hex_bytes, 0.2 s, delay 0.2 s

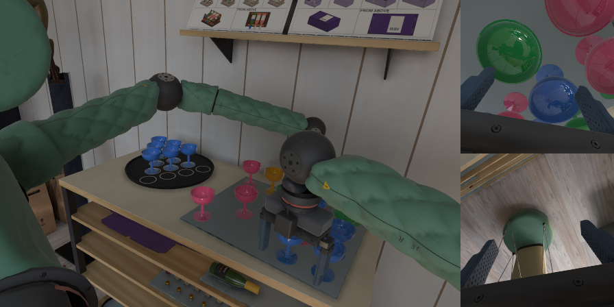R 134 377 428, 0 100 0, 72 0 -69, 110. L 291 471 924, -1 100 0, 100 1 8, 108. Base. Camera 611, 2 37 93, 100 -6 0

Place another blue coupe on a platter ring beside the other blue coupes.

7FE7FC7FE80080080000077687680680581A7BA056800800800
